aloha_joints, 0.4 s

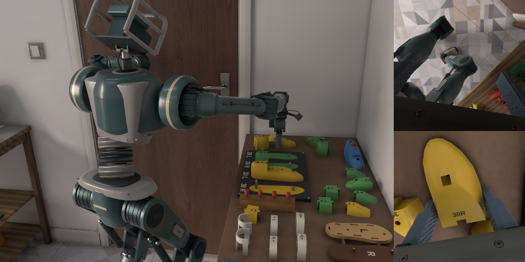R joints 77 39 -87 53 -95 79 -99, 587 -356 16, 0 0 -100, -92 -39 0, 60. L joints 97 41 -77 142 106 -96 147, 250 120 202, 0 -1 -100, 70 -71 1, 110. Torso joints 342. Base. Camera -978 -927 716, 78 51 -36, 53 -85 -4
[1.688, 0.709, -1.347, 2.474, 1.857, -1.679, 2.573, 1.00, 1.336, 0.685, -1.511, 0.931, -1.661, 1.387, -1.727, 0.55, 0.342, 0.000, 0.000, 0.000]

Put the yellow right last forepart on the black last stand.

[1.688, 0.709, -1.347, 2.475, 1.857, -1.679, 2.574, 1.00, 1.430, 0.723, -1.494, 0.999, -1.648, 1.496, -1.699, 0.43, 0.342, 0.000, 0.000, 0.000]
